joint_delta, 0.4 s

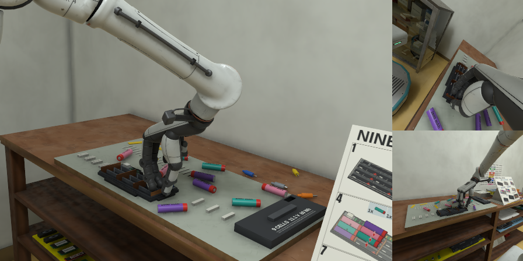R joints 25 20 101 10 92 -150, 531 -79 48, -1 4 -100, 13 99 4, 13, tips 21 49 176, 34 83 178, 9 83 177, -14 58 85, -31 57 76. Torso joints 372. Base. Camera -110 -701 437, 74 61 -28, 64 -76 5

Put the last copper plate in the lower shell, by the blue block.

R500497499498505501502t500499500i500501500m500502501r500500505l501499506
